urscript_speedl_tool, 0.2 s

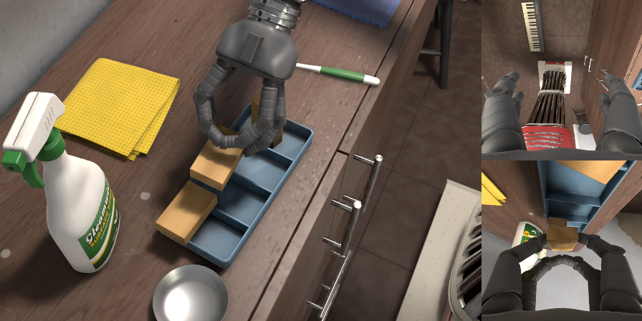R -30 563 409, -37 71 -60, 90 11 -43, 38, tips 18 -25 146, 18 28 146, -18 5 140, -18 -5 140. L 378 384 157, 0 100 0, -89 0 46, 126, tips 18 74 147, 18 -74 147, -18 -74 147, -18 74 147. Camera 675, -2 83 56, 100 2 0

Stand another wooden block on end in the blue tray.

speedl(in_tool([-0.005, -0.009, -0.008, -0.02, 0.01, -1.73]), a=5) # right
rq_move(209) # right
set_thumb([0.000, 0.000, 0.000]) # right
set_index([0.000, 0.000, 0.000]) # right
set_middle([0.000, 0.000, 0.000]) # right
set_ring([0.000, 0.000, 0.000]) # right
speedl(in_tool([0.000, 0.000, 0.000, 0.00, 0.00, 0.00]), a=5) # left
rq_move(0) # left
set_thumb([0.000, 0.000, 0.000]) # left
set_index([0.000, 0.000, 0.000]) # left
set_middle([0.000, 0.000, 0.000]) # left
set_ring([0.000, 0.000, 0.000]) # left
